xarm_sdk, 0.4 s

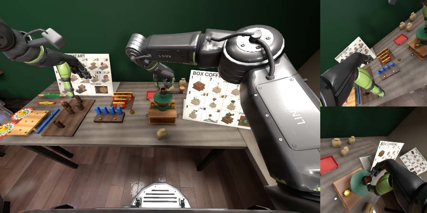R 540 -11 241, 0 -1 -100, 44 -90 0, 33, tips 15 22 125, 24 71 126, 6 71 125, -10 40 66, -22 39 60. L 432 299 328, 0 0 -100, -100 0 0, 96, tips 15 12 123, 21 -106 124, 4 -106 125, -13 -107 122, -28 -104 102. Base. Head 0 47. Camera 103 3 560, 69 0 -73, 0 -100 0
right.set_servo_cartesian([540.3, -10.6, 241.3, 179.7, 0.1, 26.2])
right.set_gripper_position(295)
right.move_thumb(15.1, 22.5, 124.6)
right.move_index(24.0, 70.7, 125.6)
right.move_middle(6.0, 70.7, 125.4)
right.move_ring(-9.9, 40.4, 66.0)
right.move_little(-21.6, 38.9, 59.9)
left.set_servo_cartesian([431.7, 298.7, 328.2, 179.9, 0.0, -90.0])
left.set_gripper_position(850)
left.move_thumb(15.1, 12.0, 123.1)
left.move_index(21.1, -105.7, 124.2)
left.move_middle(4.0, -106.2, 125.3)
left.move_ring(-12.5, -106.9, 121.5)
left.move_little(-28.1, -104.4, 102.2)
base.move(0.0, 0.0, 0.0)
head.move(0.2, 46.6)

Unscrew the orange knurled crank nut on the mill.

right.set_servo_cartesian([544.3, -11.3, 235.6, 179.8, 0.3, 10.0])
right.set_gripper_position(296)
right.move_thumb(15.2, 22.5, 124.6)
right.move_index(24.0, 70.9, 125.7)
right.move_middle(5.9, 70.9, 125.4)
right.move_ring(-9.9, 40.5, 65.4)
right.move_little(-21.1, 38.9, 59.0)
left.set_servo_cartesian([431.4, 299.0, 328.0, 179.9, 0.1, -90.0])
base.move(-0.1, 0.1, 0.0)
